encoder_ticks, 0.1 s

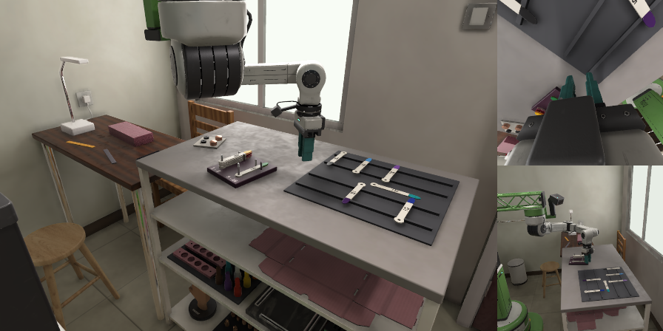R joints -57 78 94 119 -77 -93 -19, 689 -18 942, 0 0 -100, -68 -73 0, 24. Torso joints 439. Base. Camera -81 -412 1321, 71 56 -44, 61 -79 -1
1396,2932,3113,3400,1168,991,1834,24,439,0,0,2048

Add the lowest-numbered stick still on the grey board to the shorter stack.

1502,2930,3100,3344,1167,991,1898,24,439,0,0,2048
